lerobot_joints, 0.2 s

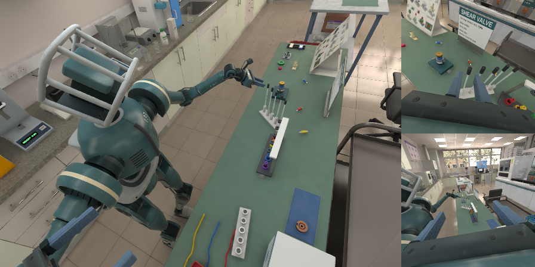R joints -15 83 69 103 -25 76 -39, 308 -331 603, 38 92 -10, 92 -36 15, 110. L joints 5 48 29 95 -139 59 2, 505 621 231, 81 30 -51, 34 -94 -2, 27. Torso joints 477. Base. Camera 512 -354 924, -27 60 -75, 95 28 -12
{"right_j1.pos": -15.5, "right_j2.pos": 83.2, "right_j3.pos": 69.0, "right_j4.pos": 103.2, "right_j5.pos": -24.7, "right_j6.pos": 75.7, "right_j7.pos": -39.5, "right_grip.pos": 100, "left_j1.pos": 4.6, "left_j2.pos": 48.0, "left_j3.pos": 28.9, "left_j4.pos": 94.8, "left_j5.pos": -138.8, "left_j6.pos": 59.4, "left_j7.pos": 1.8, "left_grip.pos": 24, "t1.pos": 477.0, "forward.pos": 0.0, "left.pos": 0.0, "turn_left.pos": 0.0}

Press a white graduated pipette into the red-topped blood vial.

{"right_j1.pos": -15.5, "right_j2.pos": 83.3, "right_j3.pos": 68.9, "right_j4.pos": 103.2, "right_j5.pos": -24.7, "right_j6.pos": 75.6, "right_j7.pos": -39.5, "right_grip.pos": 100, "left_j1.pos": 8.7, "left_j2.pos": 48.0, "left_j3.pos": 25.2, "left_j4.pos": 90.7, "left_j5.pos": -139.8, "left_j6.pos": 58.3, "left_j7.pos": 2.9, "left_grip.pos": 24, "t1.pos": 477.0, "forward.pos": -0.2, "left.pos": 0.3, "turn_left.pos": 0.0}
